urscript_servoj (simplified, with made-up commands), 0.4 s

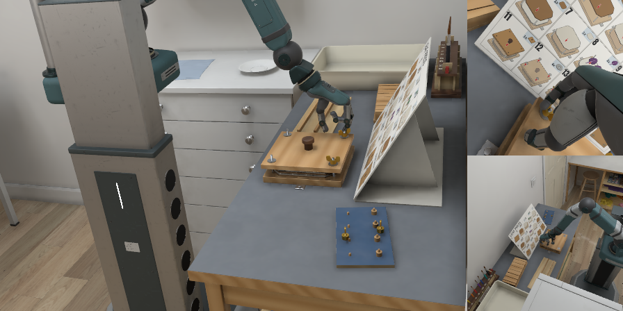R joints 90 47 109 -13 -1, 77 -563 72, -1 0 -100, 1 -100 0, 23, tips 15 18 124, 16 70 125, 6 43 74. Torso joints 723. Base. Camera -1311 -851 711, 83 35 -44, 34 -93 -12
servoj([1.5668, 0.8214, 1.9088, -0.2329, -0.0090])
rq_move(194)
set_thumb([0.015, 0.018, 0.124])
set_index([0.016, 0.070, 0.125])
set_middle([0.006, 0.043, 0.074])
set_torso([0.723])
set_base([0.000, 0.000, 0.0000])

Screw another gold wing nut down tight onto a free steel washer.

servoj([1.5700, 0.8317, 1.8841, -0.2187, -0.0046])
rq_move(186)
set_index([0.015, 0.077, 0.125])
set_middle([0.006, 0.044, 0.074])
set_base([0.000, 0.000, 0.0005])
